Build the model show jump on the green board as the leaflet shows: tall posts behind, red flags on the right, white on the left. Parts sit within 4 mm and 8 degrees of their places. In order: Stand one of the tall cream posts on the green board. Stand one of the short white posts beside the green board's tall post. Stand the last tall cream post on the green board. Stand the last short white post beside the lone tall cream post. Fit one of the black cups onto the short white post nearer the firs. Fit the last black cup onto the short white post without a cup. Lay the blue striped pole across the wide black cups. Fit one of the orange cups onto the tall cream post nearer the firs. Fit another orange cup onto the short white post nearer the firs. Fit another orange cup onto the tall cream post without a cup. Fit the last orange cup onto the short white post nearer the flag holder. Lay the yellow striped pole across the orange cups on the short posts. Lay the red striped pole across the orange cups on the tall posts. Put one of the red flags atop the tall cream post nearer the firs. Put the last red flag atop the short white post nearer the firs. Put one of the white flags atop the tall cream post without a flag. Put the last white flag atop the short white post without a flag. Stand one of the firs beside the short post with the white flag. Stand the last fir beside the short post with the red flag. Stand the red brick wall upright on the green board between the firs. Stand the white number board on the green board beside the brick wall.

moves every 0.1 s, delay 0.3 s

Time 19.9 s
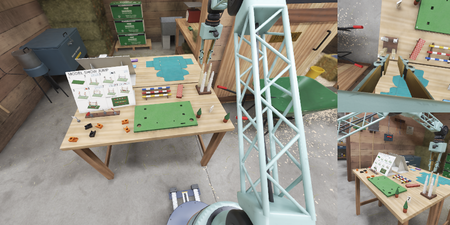C548 R569622492500600500401500486034e562511377

R500515500
R500511501500500500473
R500506500
hold
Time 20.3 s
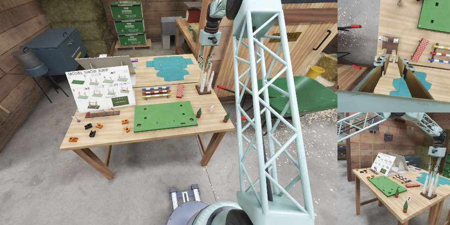C548 R570631492500600500401500486034e563514379

hold
hold
hold
R500498500
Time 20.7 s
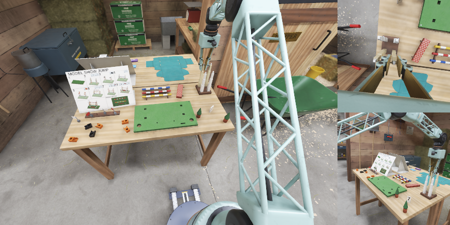C548 R570633492500600500401500486013e563514379

R500493500
R499486500
R497482498
R492482495
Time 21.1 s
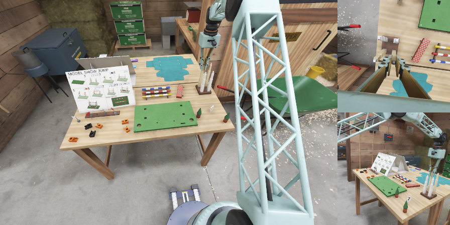C548 R570632492500600500401500486013e563514379

R481484488
R469486481
R457489474
R450490469
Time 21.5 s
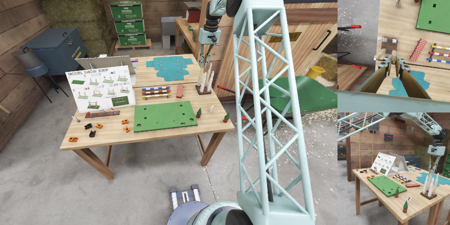C548 R566625489500600500401500486013e560509375

R447492466
R447493466
R446496467
R446496467
